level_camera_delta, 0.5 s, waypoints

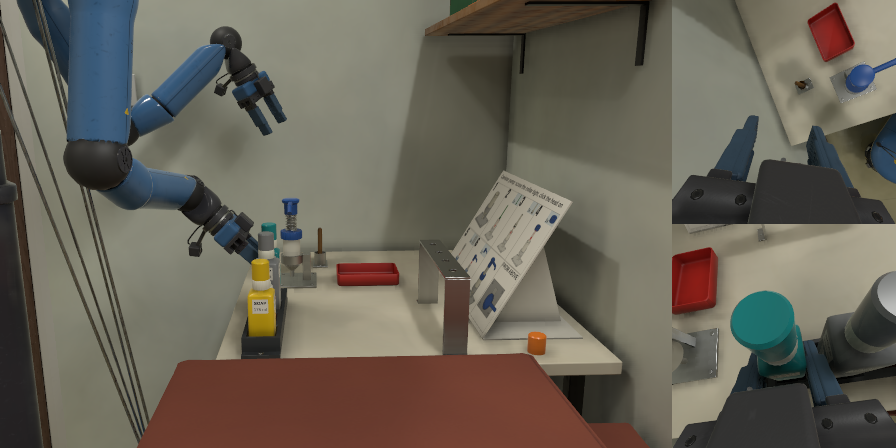R -149 366 1255, 72 69 2, 3 0 -100, 44. L -158 87 1556, 46 87 18, -48 42 -77, 56. Base. Camera 466, 0 22 98, 100 1 0

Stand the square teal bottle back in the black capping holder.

R499516499500500500496 L500500501 B500500500
